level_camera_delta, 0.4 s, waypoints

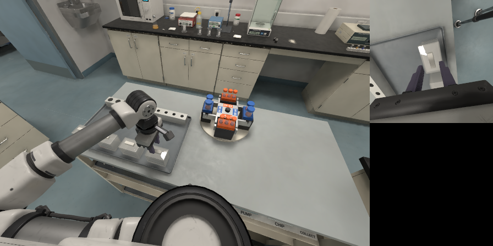R -122 493 294, 0 100 1, -30 1 -96, 36. Base. Head 6 50. Camera 610, 0 77 64, 100 0 0

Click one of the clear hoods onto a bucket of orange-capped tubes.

R502534498499500500500 B500500500
